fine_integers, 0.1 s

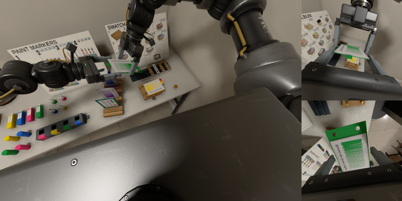R 492 -14 1065, -12 49 -86, -97 -25 0, 110. L 478 41 1084, 24 -91 -34, -97 -25 0, 99. Base. Head -18 65. Camera 108 -19 1429, 41 -13 -90, -30 -95 0
49239,-1419,106533,-21803,16914,5870,10981,47768,4052,108400,16738,-12999,11781,9899,0,0,0,-3096,11292

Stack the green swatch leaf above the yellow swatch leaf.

49279,-1419,106494,-21805,16912,5869,10381,47774,4062,108412,16731,-12993,11787,9364,1,-2,-2,-3096,11292
